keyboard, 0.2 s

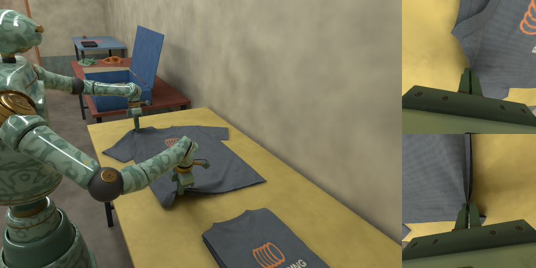R -55 668 838, -9 98 19, 44 21 -87, 5. L -327 670 1362, 10 98 -20, 45 -22 -87, 2. Base. Camera 726, 2 45 89, 100 -4 0

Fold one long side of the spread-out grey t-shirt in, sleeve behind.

R> a2 r17 s2 i2 j1 L> a3 r16 w1 k2 l1 x2
